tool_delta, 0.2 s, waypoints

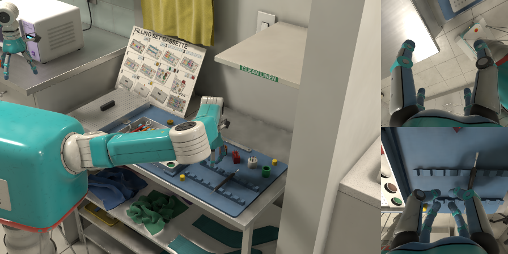R 67 963 1264, 0 100 1, 11 1 -99, 24, tips 0 -19 123, 19 0 123, 0 19 123, -19 0 124. L -650 779 1601, 0 100 0, 94 0 -35, 126, tips 0 73 123, 73 0 123, 0 -73 123, -73 0 123. Base. Camera 1789, 0 55 84, 100 0 0

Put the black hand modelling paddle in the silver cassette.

R528532505502502502499t500499501i500500500m500500500r499500500 L501500500500500500500 B500500500
